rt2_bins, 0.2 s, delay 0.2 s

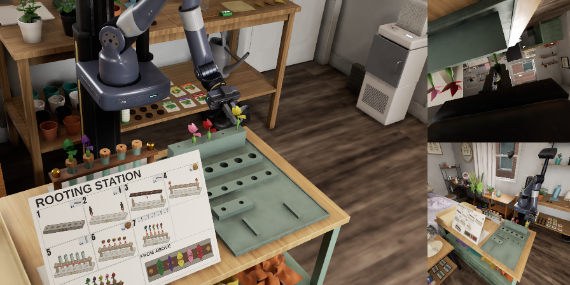R 527 221 108, 93 1 -37, -1 100 0, 11. Base. Camera 1667 -667 1019, -67 47 -58, 52 85 8

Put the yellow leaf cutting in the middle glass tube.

0 125 127 163 128 128 128 255 128 128 128
